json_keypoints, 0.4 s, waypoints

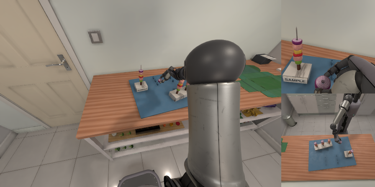R 578 -260 169, 20 59 -79, 95 -32 0, 15, tips 13 20 104, 13 58 105, 5 37 56, -8 34 50. Base. Camera 129 -20 546, 68 -16 -72, -23 -97 0
{"arm": {"points": [554.7, -330.7, 263.4, 561.9, -254.8, 169.1, 595.1, -266.0, 169.1], "thumb": [12.7, 19.8, 104.3], "index": [12.6, 58.1, 105.0], "middle": [5.3, 36.7, 55.8], "ring": [-8.1, 34.1, 50.2]}, "base": [0.0, 0.0, 0.000]}

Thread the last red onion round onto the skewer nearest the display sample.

{"arm": {"points": [518.9, -413.6, 330.6, 544.9, -343.5, 236.2, 562.6, -352.8, 236.2], "thumb": [13.2, 25.2, 103.3], "index": [13.3, 52.8, 104.0], "middle": [5.2, 36.7, 55.6], "ring": [-8.1, 34.6, 49.7]}}
